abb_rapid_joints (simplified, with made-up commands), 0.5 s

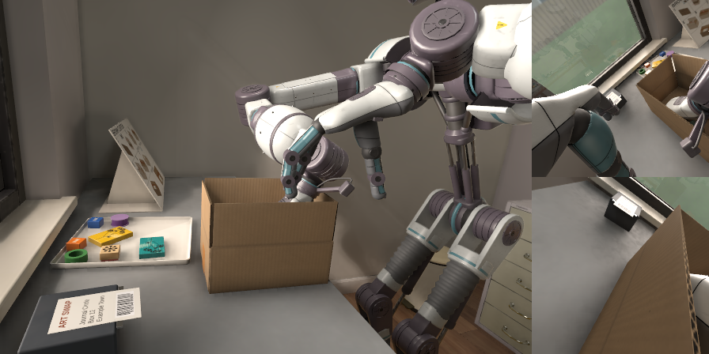R joints 99 17 -103 112 43 -86 104, 558 132 815, -17 0 -99, 98 -4 -17, 34, tips 22 28 154, 31 79 154, 5 86 155. L joints 96 82 -72 137 63 -63 45, 556 292 1045, 1 -1 -100, -97 26 -1, 119, tips 21 14 152, 30 -130 154, 6 -130 155. Torso joints 468. Base. Camera 827 718 1177, -33 -91 -25, -95 32 7
T_ROB_R: MoveAbsJ [99.3,16.9,-103.0,112.2,43.4,-86.4,103.9], v10, fine, tool0;
T_ROB_R: g_MoveTo 33.8;
T_ROB_R: Set_thumb [21.7,28.1,153.9];
T_ROB_R: Set_index [30.5,78.6,154.2];
T_ROB_R: Set_middle [5.3,86.1,155.3];
T_ROB_L: MoveAbsJ [96.3,82.3,-72.0,136.9,63.2,-63.3,45.1], v10, fine, tool0;
T_ROB_L: g_MoveTo 119.0;
T_ROB_L: Set_thumb [21.5,13.7,151.9];
T_ROB_L: Set_index [30.2,-129.6,153.6];
T_ROB_L: Set_middle [5.7,-130.4,154.6];
Set_torso [468.4];
Set_base [0.0,0.0,0.0];

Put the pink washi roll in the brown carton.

T_ROB_R: MoveAbsJ [100.1,17.1,-101.9,113.2,44.6,-87.5,103.6], v30, fine, tool0;
T_ROB_R: g_MoveTo 46.4;
T_ROB_R: Set_thumb [21.8,21.5,153.3];
T_ROB_R: Set_index [30.5,88.2,154.1];
T_ROB_R: Set_middle [5.3,93.2,154.7];
T_ROB_L: Set_thumb [21.4,13.8,151.9];
T_ROB_L: Set_index [30.1,-129.6,153.8];
T_ROB_L: Set_middle [5.7,-130.9,154.7];
Set_base [0.0,-0.1,0.0];
